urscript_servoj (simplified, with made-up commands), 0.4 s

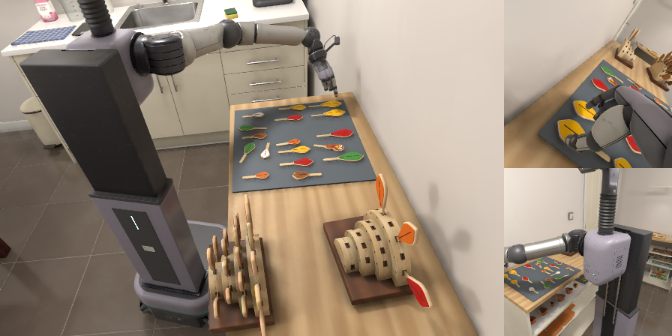R joints 82 15 -80 57 -129 66 -69, 365 -621 72, 9 -33 -94, -96 -27 0, 34, tips 13 8 105, 12 71 105, 5 37 62, -8 34 55. Torso joints 824. Base. Camera -759 -651 712, 70 24 -67, 23 -97 -11
servoj([1.4226, 0.2619, -1.3904, 1.0028, -2.2511, 1.1587, -1.2090])
rq_move(148)
set_thumb([0.013, 0.008, 0.105])
set_index([0.012, 0.071, 0.105])
set_middle([0.005, 0.037, 0.062])
set_ring([-0.008, 0.034, 0.055])
set_torso([0.824])
set_base([0.000, 0.000, 0.0000])

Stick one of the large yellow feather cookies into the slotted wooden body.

servoj([1.3687, 0.2817, -1.3649, 0.9534, -2.2366, 1.1509, -1.1617])
set_thumb([0.013, 0.007, 0.105])
set_index([0.012, 0.071, 0.106])
set_base([0.000, 0.000, -0.0002])
